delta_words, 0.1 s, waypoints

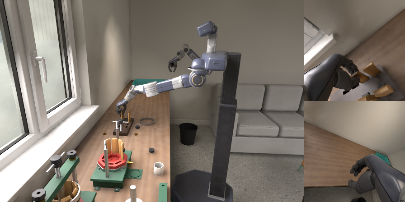R 196 331 1928, 0 100 0, -87 0 50, 16, tips 15 31 124, 23 63 126, 6 62 126, -10 40 66, -22 39 59. L -244 633 1596, 0 100 0, 100 0 -9, 6, tips 15 -36 125, 24 -58 126, 7 -57 126, -10 -41 65, -21 -39 59. Base. Camera 735, 0 31 95, 100 -1 0

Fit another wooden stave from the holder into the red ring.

R right 0 open 1t500500500i500499499m500501500r500500500l501500500 L left 1 away 1 tipaway 0 close 6t502484495i499507497m499507497r500500498l501500498 B500500500
